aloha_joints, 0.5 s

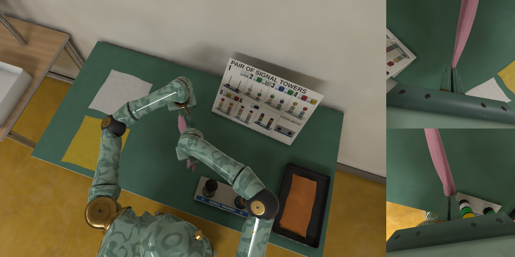R joints 129 -10 -106 80 147 -92 65, 431 118 999, 2 -2 -100, 71 -71 2, 3. L joints 96 38 -66 82 136 -140 -40, 578 259 996, 0 0 -100, -70 71 -1, 2. Torso joints 252. Base. Camera 219 -20 2005, 30 19 -94, 53 -85 0
[1.667, 0.669, -1.153, 1.428, 2.375, -2.447, -0.700, 0.02, 2.244, -0.174, -1.846, 1.389, 2.570, -1.611, 1.131, 0.02, 0.252, 0.000, 0.000, 0.000]

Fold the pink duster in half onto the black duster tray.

[1.672, 0.667, -1.158, 1.431, 2.379, -2.449, -0.693, 0.02, 2.246, -0.167, -1.845, 1.399, 2.568, -1.606, 1.133, 0.02, 0.251, 0.027, -0.057, -0.135]
